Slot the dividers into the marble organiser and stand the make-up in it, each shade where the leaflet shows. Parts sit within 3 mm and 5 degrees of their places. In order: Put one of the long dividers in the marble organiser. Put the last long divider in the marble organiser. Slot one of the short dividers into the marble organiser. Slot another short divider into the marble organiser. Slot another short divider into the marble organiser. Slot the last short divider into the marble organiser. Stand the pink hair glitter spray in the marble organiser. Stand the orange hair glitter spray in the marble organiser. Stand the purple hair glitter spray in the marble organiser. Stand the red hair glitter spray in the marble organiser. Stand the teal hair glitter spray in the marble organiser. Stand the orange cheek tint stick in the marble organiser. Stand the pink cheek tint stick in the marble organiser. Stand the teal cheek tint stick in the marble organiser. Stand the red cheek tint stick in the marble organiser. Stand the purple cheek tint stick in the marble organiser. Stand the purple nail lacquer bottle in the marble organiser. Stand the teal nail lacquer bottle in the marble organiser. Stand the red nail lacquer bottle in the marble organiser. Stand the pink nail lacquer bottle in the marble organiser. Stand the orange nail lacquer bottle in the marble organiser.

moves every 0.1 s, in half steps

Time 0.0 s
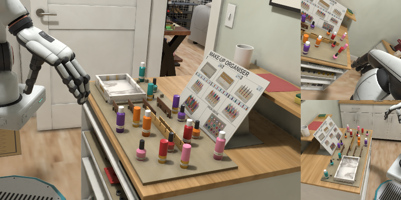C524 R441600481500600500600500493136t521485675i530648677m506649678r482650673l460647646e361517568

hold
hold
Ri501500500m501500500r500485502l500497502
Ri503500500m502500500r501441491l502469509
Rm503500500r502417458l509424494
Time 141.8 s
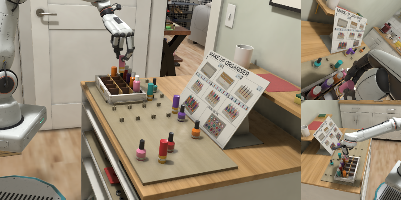C524 R477617639502600498577497436019t521546676i534586678m508587677r485561580l469559572e377545584

R467542574501496502500
R480548546
R490546520
R497528502
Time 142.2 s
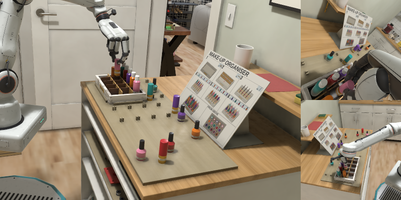C524 R471627653502600498578497437019t521546676i534586678m508587677r485561580l469559572e379547590

hold
hold
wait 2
R500498497
hold
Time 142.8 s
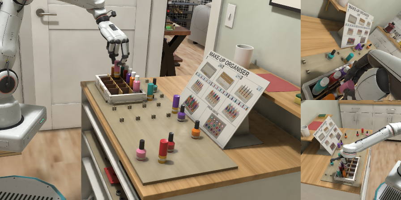C524 R471629653502600498578497438019t521546676i534586678m508587677r485561580l469559572e379547590

hold
hold
R499508498501500502500
R499520498
R499534498
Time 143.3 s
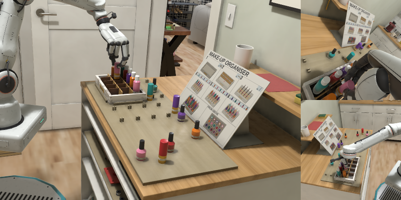C524 R471632653501600499578498438019t521546676i534586678m508587677r485561580l469559572e380547590

R499540498
R499536498
R500530497t500510498i498493498m501495499
R500518497
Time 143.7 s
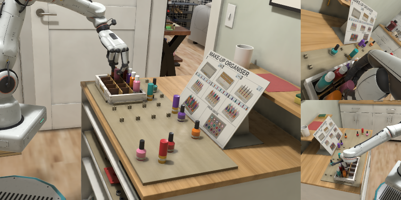C524 R472640653501600499578498438019t521546676i534585678m509587678r485561580l469559572e381547591

R499510498
R498504497
hold
R499500498
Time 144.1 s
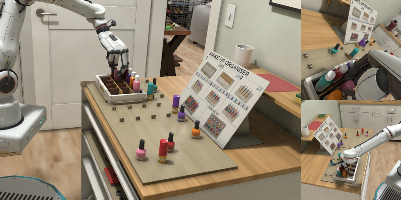C524 R471641653501600499578498438019t520546677i533585678m509587678r485561580l469559572e381547592

hold
hold
R498494497
R496490498
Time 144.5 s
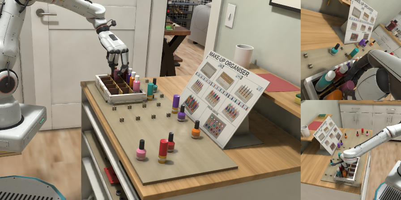C524 R471640653501600499578498438019t520546677i533585678m509587678r485561580l469559572e381547592

Rt502511497
R497496500
R497502500
R496506498
